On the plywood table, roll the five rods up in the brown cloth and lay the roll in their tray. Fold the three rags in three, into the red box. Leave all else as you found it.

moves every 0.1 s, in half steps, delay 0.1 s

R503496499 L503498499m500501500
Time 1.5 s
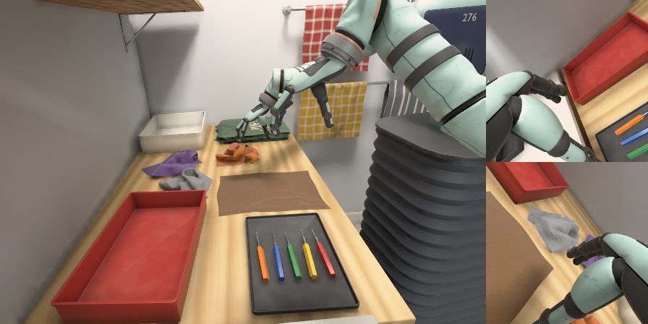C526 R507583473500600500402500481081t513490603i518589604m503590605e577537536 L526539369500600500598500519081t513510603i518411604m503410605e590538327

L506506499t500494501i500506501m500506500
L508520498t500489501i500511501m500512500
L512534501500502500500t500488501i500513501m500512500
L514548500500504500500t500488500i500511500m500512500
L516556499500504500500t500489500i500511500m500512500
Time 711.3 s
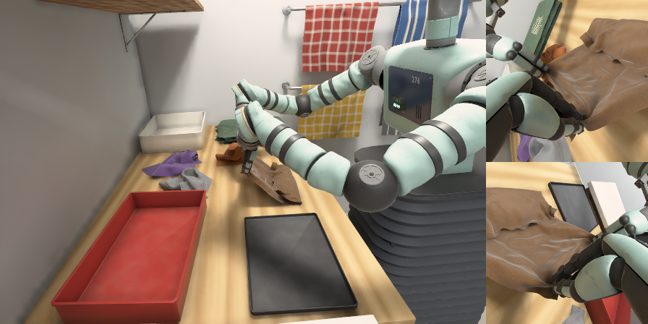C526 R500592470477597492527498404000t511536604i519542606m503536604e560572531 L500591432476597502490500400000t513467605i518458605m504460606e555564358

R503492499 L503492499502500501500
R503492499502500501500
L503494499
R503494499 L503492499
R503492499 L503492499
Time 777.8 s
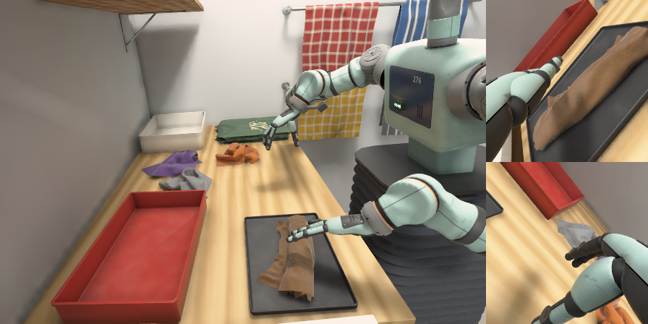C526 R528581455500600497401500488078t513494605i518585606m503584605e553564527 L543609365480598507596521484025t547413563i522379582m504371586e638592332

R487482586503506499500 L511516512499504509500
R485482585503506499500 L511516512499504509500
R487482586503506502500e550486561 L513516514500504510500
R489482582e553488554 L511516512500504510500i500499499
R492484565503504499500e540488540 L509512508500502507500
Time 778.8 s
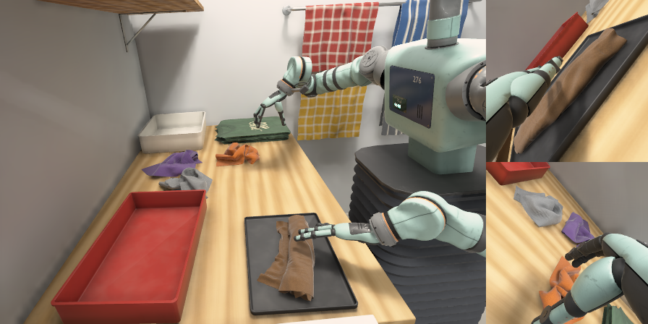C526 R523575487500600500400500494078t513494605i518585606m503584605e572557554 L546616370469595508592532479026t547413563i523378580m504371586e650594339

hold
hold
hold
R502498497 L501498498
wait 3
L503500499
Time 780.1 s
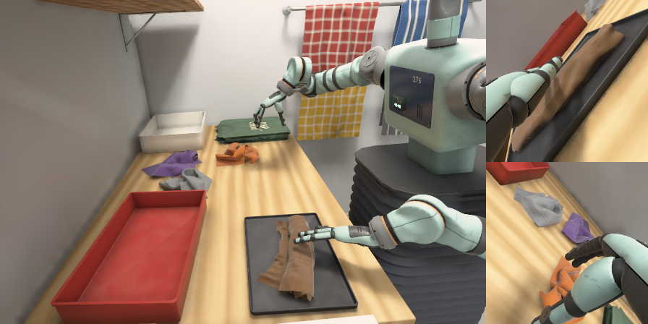C526 R523576487500600500400500494078t513494605i518585606m503584605e572557554 L546618370468594507592533479026t547413563i523378580m504371586e650594339

L501504498
L502504501
L502506501
L500506500
L501506498
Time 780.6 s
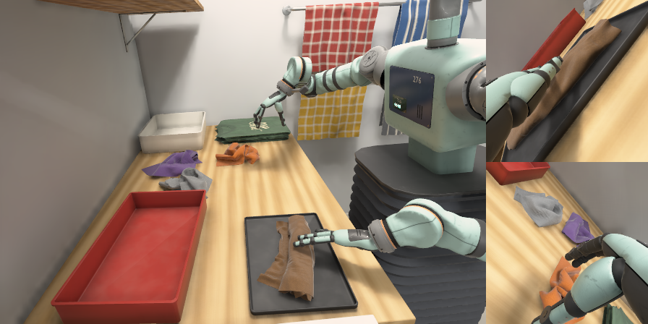C526 R523576487500600500400500494078t513494605i518585606m503584605e572557554 L546620370468594507592533479026t547413563i523378580m504371586e651594340

L501506498
L502506501
L502506501
L501504498
hold
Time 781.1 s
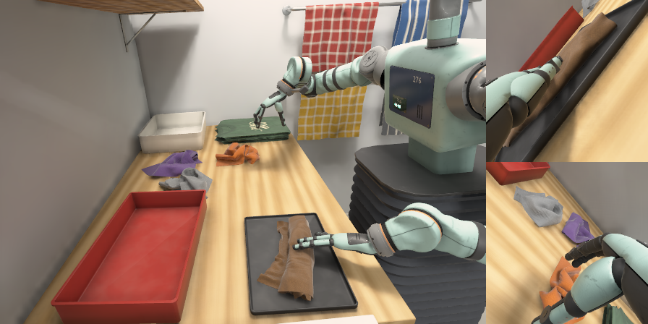C526 R523576487500600500400500494078t513494605i518585606m503584605e572557554 L546622370468594507592533478026t547413563i523378580m504370585e651594340

hold
Lm500502501
Lm500502502
L502498501
L502500501
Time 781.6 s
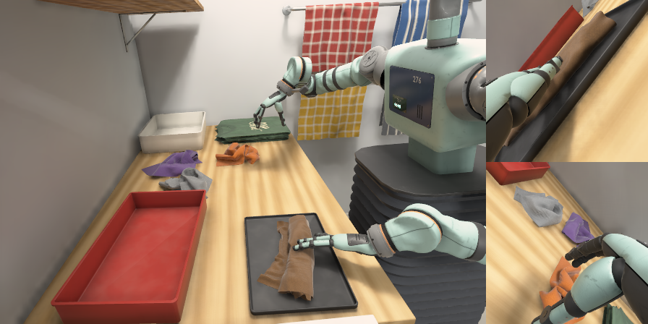C526 R523576487500600500400500494078t513494605i518585606m503584605e572557554 L546622370468594507592533478026t547413563i523378580m504371585e651594340

hold
L503500499
hold
hold
hold
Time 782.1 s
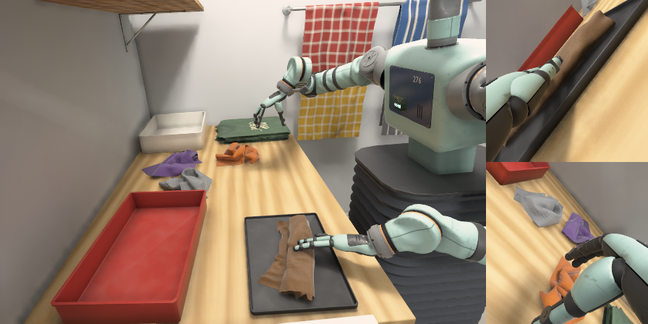C526 R523576487500600500400500494078t513494605i518585606m503584605e572557554 L546623370468594507592533478026t547413563i523378580m504371585e651594340

hold
L498498499
L494498501
L492500502m500502502
L490500500
L492500502m500501502
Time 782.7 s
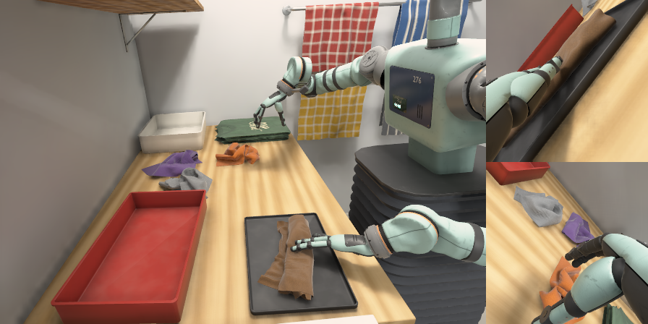C526 R523576487500600500400500494078t513494605i518585606m503584605e572557554 L544623370468594507592533478026t547413563i523378580m504371585e650595340

L491500503
L489500502
L490500500m500501502
L492500502m500502502
L492500502
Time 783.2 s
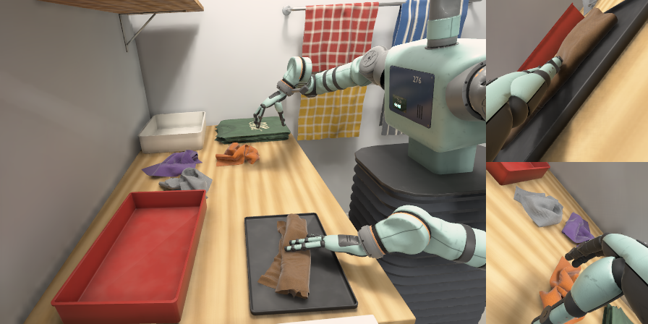C526 R523576487500600500400500494078t513494605i518585606m503584605e572557554 L541624370468594507592533478026t547413563i523378580m504371585e647596341

L492500502
L492502502m499502501
L490502500m499502501
L490502500m499502501
L490502500m499502500
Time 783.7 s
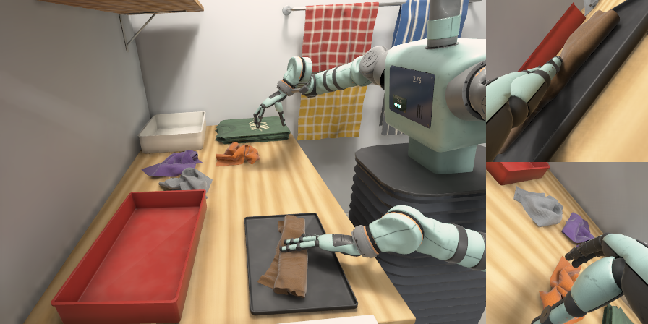C526 R523576487500600500400500494078t513494605i518585606m503584605e572557554 L538624371467594507592534478025t547413563i523378580m504372587e644597341

L490500500
L492500502m499500497
L492498502m500498497
L494498501m500499500
Li500501501
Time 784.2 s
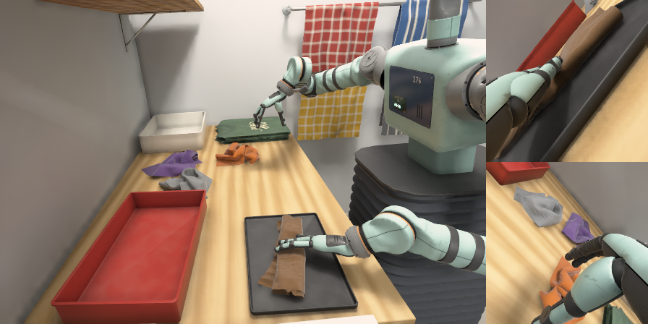C526 R523576487500600500400500494078t513494605i518585606m503584605e572557554 L535624371468594507592533479025t547413563i523378579m503372585e640598341

hold
Lm500499500
Li499503502
Li499503503
hold
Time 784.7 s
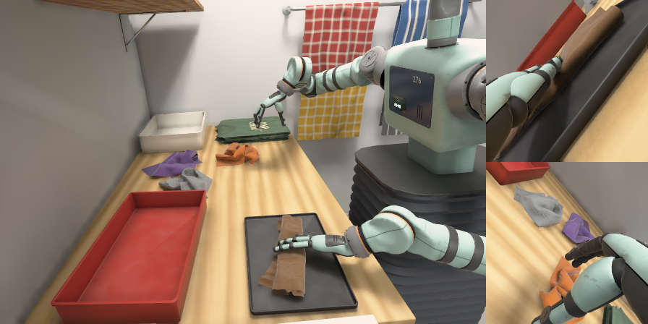C526 R523576487500600500400500494078t513494605i518585606m503584605e572557554 L535624371468594507592533479025t547413563i522379580m503371586e640598341

hold
L500498500i500503503
L496498499
L493500500499500502500
L490502500i501502502
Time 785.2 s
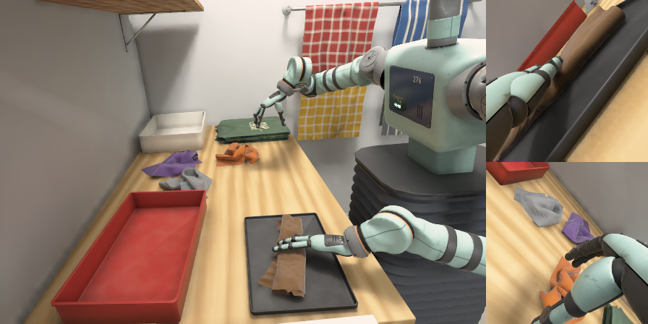C526 R523576487500600500400500494078t513494605i518585606m503584605e572557554 L534624371467594507592533479024t547413563i522380582m503371586e639598341

L490500500502500501500i501502502
L492498502
L492498502i501500500
L492500502499500502500i500498499
L490500500t500500499i500497498
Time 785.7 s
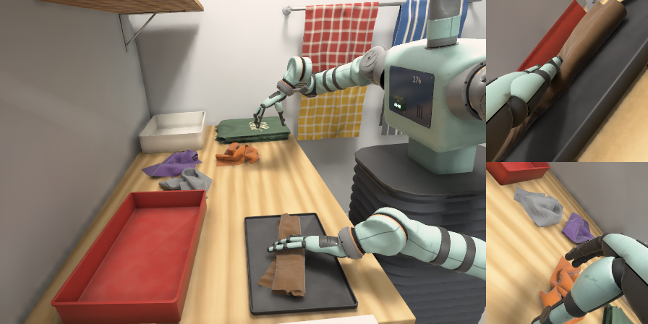C526 R523576487500600500400500494078t513494605i518585606m503584605e572557554 L531625372467594508591534479024t547413563i523382583m503371586e637599342

L490500500501500503500
L493500500
L493500500
L492500502
L492500502501500503500t500500501
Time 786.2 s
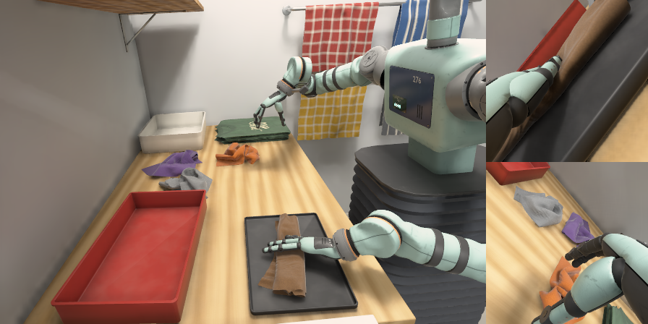C526 R523575487500600500400500494078t513494605i518585606m503584605e572557554 L528625372465593508591536479025t547413562i523379581m503371586e635600342

L492500502
L490502500
L490500500t499500501
L490500500501500503500
L490500500
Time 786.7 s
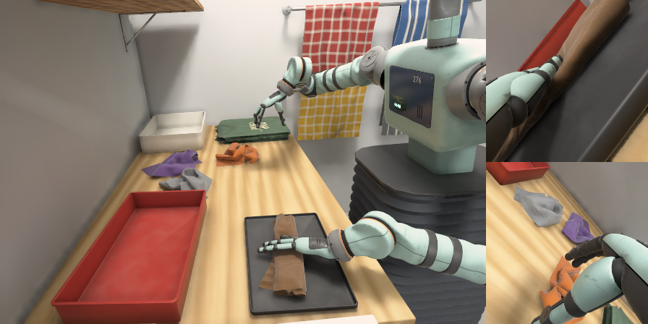C526 R523575487500600500400500494078t513494605i518585606m503584605e572557554 L525626372464593508590537479025t547413562i523379581m503371586e632600342

L490500500t499500501
L490500500t500501501
L493500500
L490500500499500502500t500501501
L490500500
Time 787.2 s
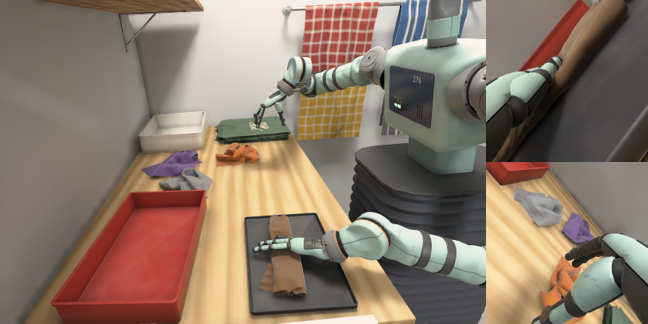C526 R523576487500600500400500494078t513494605i518585606m503584605e572557554 L522626372463592509590538479025t547413562i523379581m503371586e630600343

L493502500
L496502499500500500500
hold
L501500498t499500502
hold
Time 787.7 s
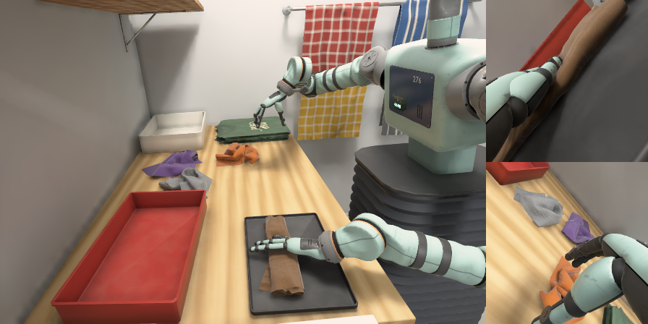C526 R523576487500600500400500494078t513494605i518585606m503584605e572557554 L520626373462592509589539479025t547413562i523379581m503371586e628601343

hold
hold
Lt500501501
hold
hold
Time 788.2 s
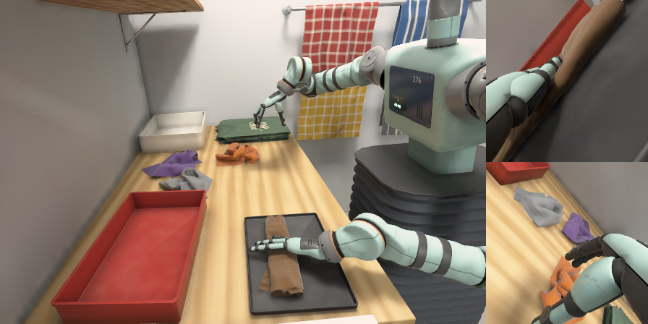C526 R523576487500600500400500494078t513494605i518585606m503584605e572557554 L520626373462592509589539479025t546412562i523379581m503371586e628601343

hold
hold
hold
hold
hold
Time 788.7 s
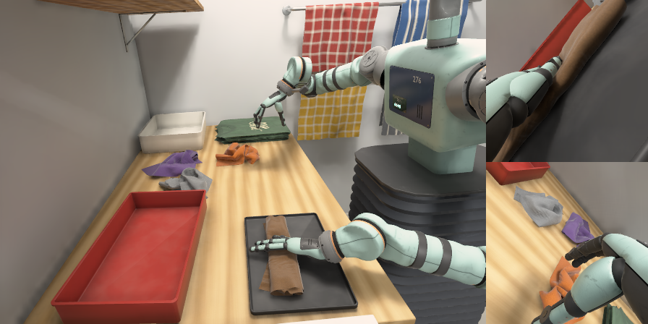C526 R523576487500600500400500494078t513494605i518585606m503584605e572557554 L520626373462592509590539479025t546413562i523379581m503371586e628601343

hold
hold
hold
hold
hold
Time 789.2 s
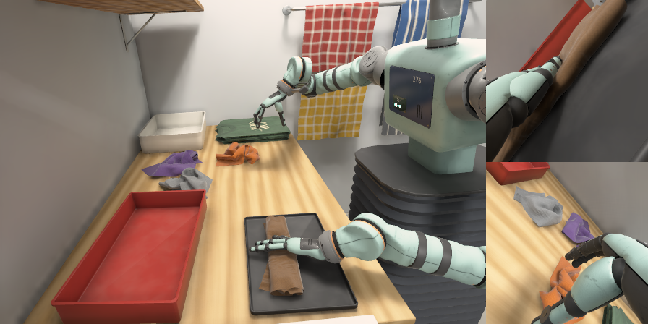C526 R523576487500600500400500494078t513494605i518585606m503584605e572557554 L520626373462592509590539479025t546413562i523379581m503371586e628601343

hold
L501496498500500500500t500501501
L501492498
L501486498t499501501
L504476498t498499500
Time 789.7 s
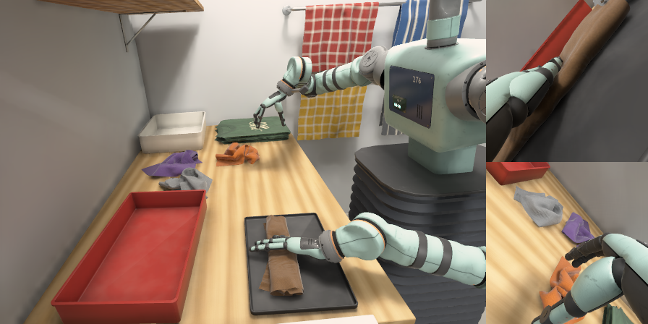C526 R523576487500600500400500494078t513494605i518585606m503584605e572557554 L520625372462592509590539479026t546414563i523379581m503371586e628601343

L508470496
L514472490498498499500
L519478484498496499500t501500499
L521482480499496497500
L521484480499496497500t502500500
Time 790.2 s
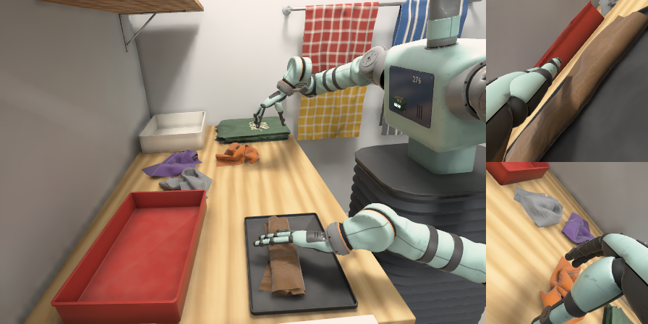C526 R523575487500600500400500494078t513494605i518585606m503584605e572557554 L524619370463592508590538480025t545413563i523379581m503371586e630599341

L521486480499496497500t501500500
L522488479499496497500
L522488479499498497500
L522488479499498497500
L523486482499496497500
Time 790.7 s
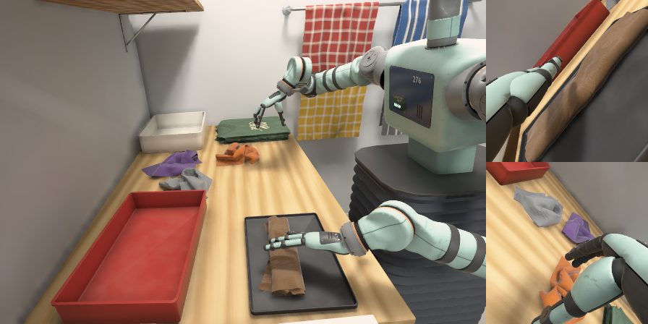C526 R523576487500600500400500494078t513494605i518585606m503584605e572557554 L529616364465594506592535483025t546413563i523379581m503371586e635597337

L523488482498496496500
L517490485499498497500
L512492489499498497500
hold
hold
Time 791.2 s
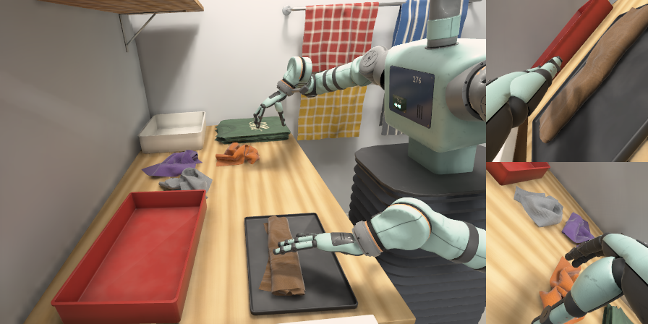C526 R523575487500600500400500494078t513494605i518585606m503584605e572557554 L534614360468595505593533485025t546413563i523379581m503371586e639594334

hold
L504500505500498500500
L505502511502496501500
L505506518502494501500
L506508523500492500500
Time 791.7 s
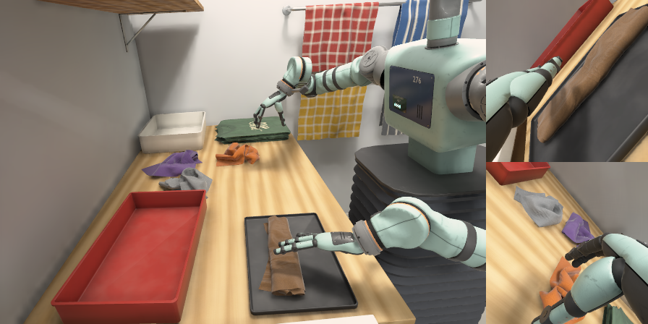C526 R523575487500600500400500494078t513494605i518585606m503584605e572557554 L534614361467594504594533487025t546413562i523379581m503371586e639595336

L506510523500492500500
L507510522500492500500
L507510522500492500500
L507512522500492500500
L505516513500494500500
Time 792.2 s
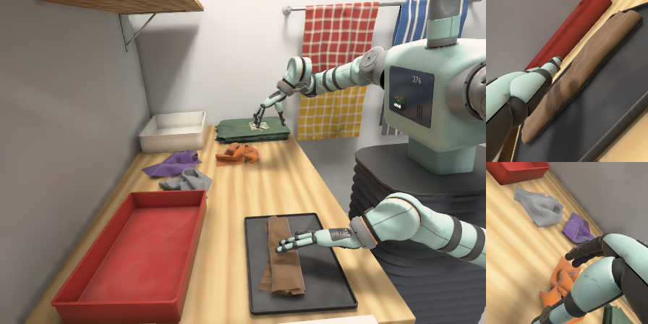C526 R523576487500600500400500494078t513494605i518585606m503584605e572557554 L535618368467594502594533495025t546413562i523379581m503371586e641601346

L503520507
L502516504
L502510501
L501504498
hold
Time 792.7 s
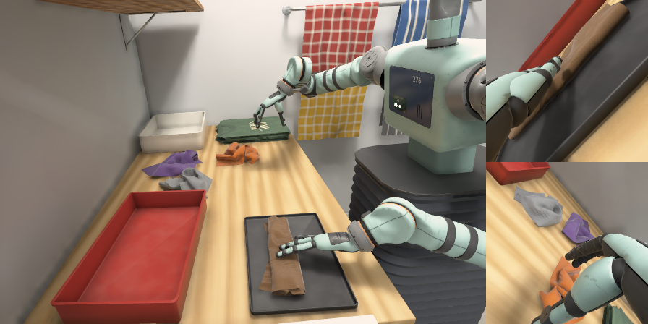C526 R523576487500600500400500494078t513494605i518585606m503584605e572557554 L536623369467594501594533497025t546413562i523379581m503371586e642602351

hold
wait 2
L503498499
L503500499
hold
hold
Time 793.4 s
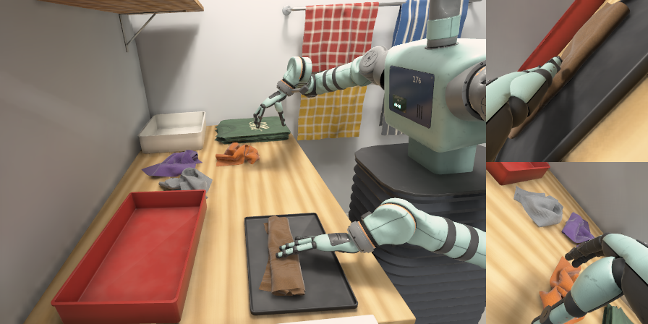C526 R523576487500600500400500494078t513494605i518585606m503584605e572557554 L536623369467594501594533496025t546413562i523379581m503371586e643602351

hold
L500500500m501501500
L496500499
L493498500
L491500499
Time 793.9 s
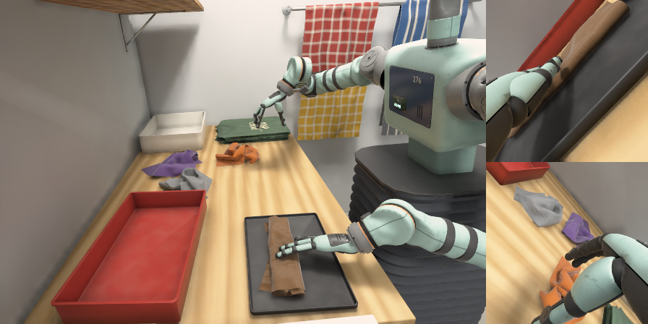C526 R523576487500600500400500494078t513494605i518585606m503584605e572557554 L535623369467594501594533497025t546413562i523379581m504371585e642602351

L491500499
L491500499
L491500499502500501500m500501502
L491500499
L491500499m499502503
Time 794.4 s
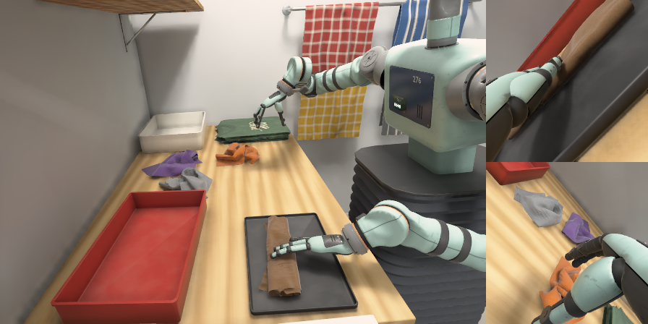C526 R523576487500600500400500494078t513494605i518585606m503584605e572557554 L532624369467594502594534497025t546413562i523379581m504370584e640603351

L490500500i499500500
L490500500
L491500499i499501500
L491498499499500502500
L491500499i500502501
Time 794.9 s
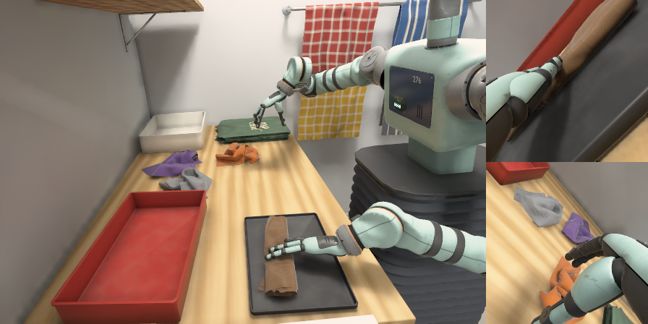C526 R523576487500600500400500494078t513494605i518585606m503584605e572557554 L529624369466594502594534497025t546413562i522379581m504371586e637603351

L493500500i500500501m500500499
L493500500m500499499
L490500500
L490500500i501500500
L491500499i501499498
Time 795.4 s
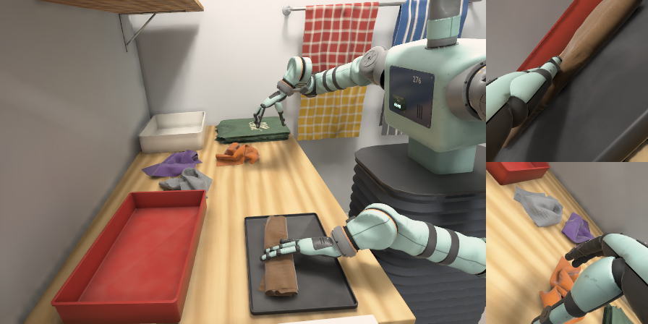C526 R523575487500600500400500494078t513494605i518585606m503584605e572557554 L526625369466594502594534496025t546413562i522379581m504371586e634604351

L491500499
L491500499
L490500500499500502500
L491500499t500500501
Li500499497
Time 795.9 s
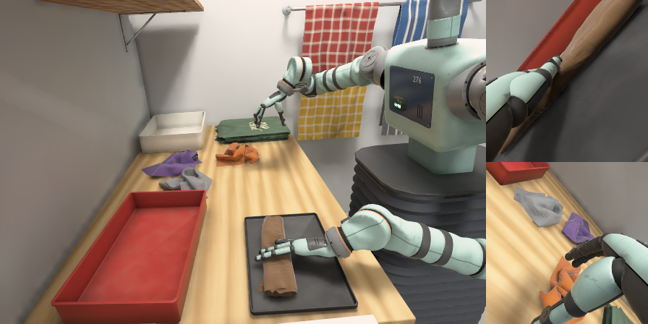C526 R523575487500600500400500494078t513494605i518585606m503584605e572557554 L524625369465594502593535496025t547413562i523379582m504371586e631604351

Li500499497
Li500499496
hold
Li500499498
Li500501502
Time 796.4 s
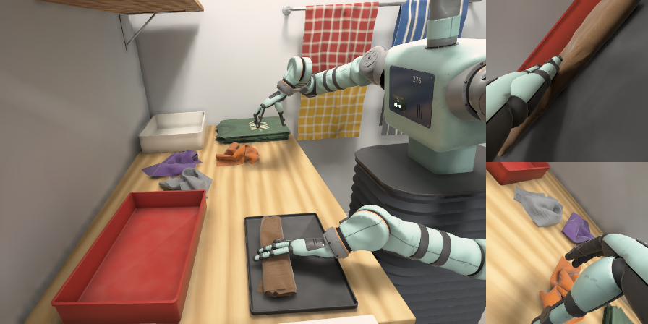C526 R523576487500600500400500494078t513494605i518585606m503584605e572557554 L523625369465594501593535496025t547413562i523379580m504371586e631604351

L501488498
L500472500i500501502
L504454505
L511438512
L516430523
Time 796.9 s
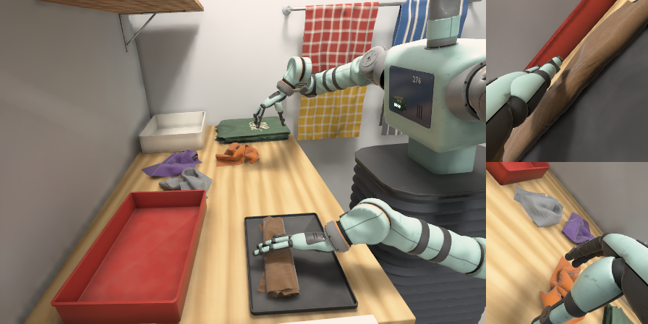C526 R522576487500600500400500494078t513494605i518585606m503584605e572557554 L523620369465594501594535496025t547413563i523379581m504371586e630604350

L518432534
L515438542499502497500
L508446552500506490500
L503452558499510487500
L500454563499510487500
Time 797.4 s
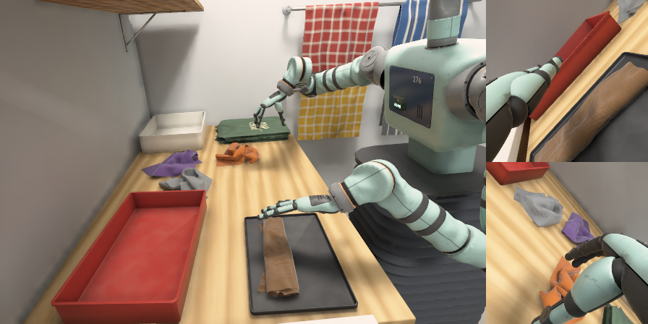C526 R523575487500600500400500494078t513494605i518585606m503584605e572557554 L527602379468595502595532494025t547413563i523379581m504371586e622606356

L499456565499510487500e426498536
L500456563497510486500e420488517
L501456562497510486500e414482511
L500458560499510487500e417476515
L498458562499510487500e419472522
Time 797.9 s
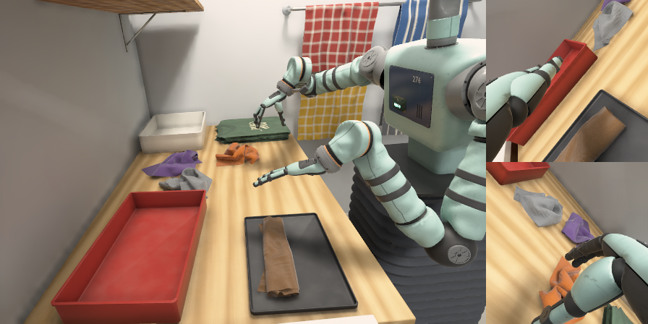C526 R523576487500600500400500494078t513494605i518585606m503584605e572557554 L527591398480598503597520485025t547413563i523379581m504371586e601604364

L500456563499510487500e420468527
L500462553498508489500e431468523
L500470539498506492500e448472512
L501480523501504496500e468480504
Le487492498
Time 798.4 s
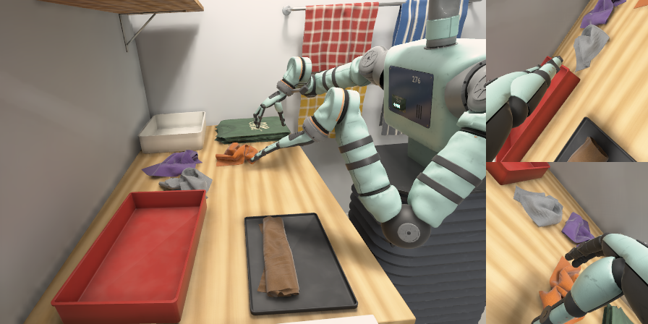C526 R522576487500600500400500494078t513494605i518585606m503584605e572557554 L526581413491600502597509477025t547413563i523379581m504371586e582596370

L503496499
hold
hold
Lt502501500i500502502
Lt516516509i498508509m500505505
Lt518540525i497518517m500514512
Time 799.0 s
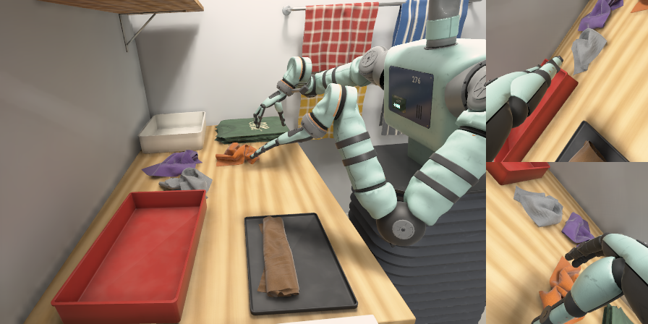C526 R523576487500600500400500494078t513494605i518585606m503584605e572557554 L526580414492600503597509476025t548414563i522380582m504371586e580595370

Lt500564537i496525518m500527517
Lt464577533i497523514m500533513
Lt454561518m500524507
Lt464536504i499507503
Lt482518498m500504501
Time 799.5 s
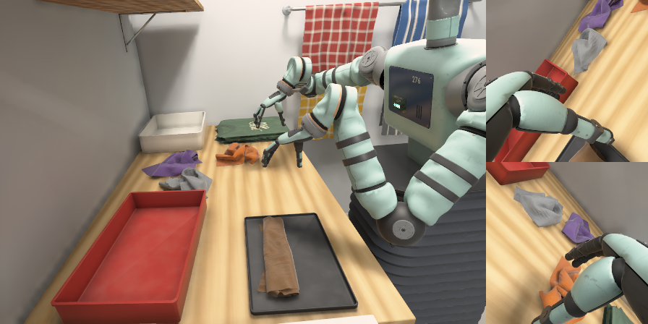C526 R523576487500600500400500494078t513494605i518585606m503584605e572557554 L526580414492600503597509476078t527499606i518409603m504408605e581595370

hold
Lt494504499
B502496500
B508485500
Lt499500500 B515472501
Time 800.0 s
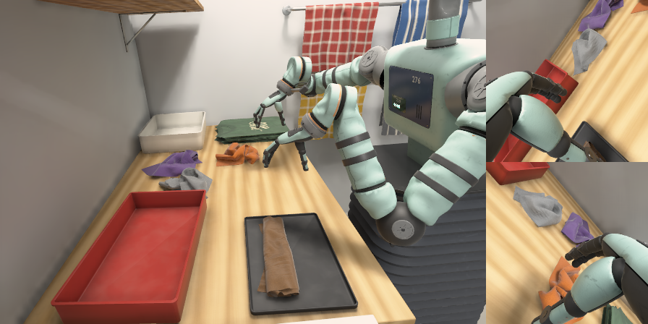C526 R522575488500600500400500494078t513494605i518585606m503584605e571557555 L526580415491600503597509476081t513511603i518411604m504410605e580595371

B521462501
B524455501
B525454501
B522458501
B517467500
